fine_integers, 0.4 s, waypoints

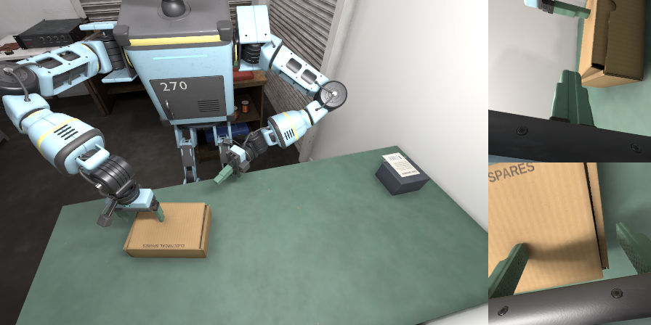R 518 -150 97, 0 0 -100, -12 -99 0, 100. L 428 85 134, 69 -71 -10, -7 7 -99, 0. Base. Camera 884 132 701, -68 6 -73, 11 99 -1
51837,-15049,9719,31323,-1887,1,9983,42825,8493,13378,-7646,18697,-16896,0,0,0,0

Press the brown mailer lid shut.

51939,-15166,8141,31307,-1923,25,9968,41424,20211,13869,-9007,18393,-15725,0,10,-28,2
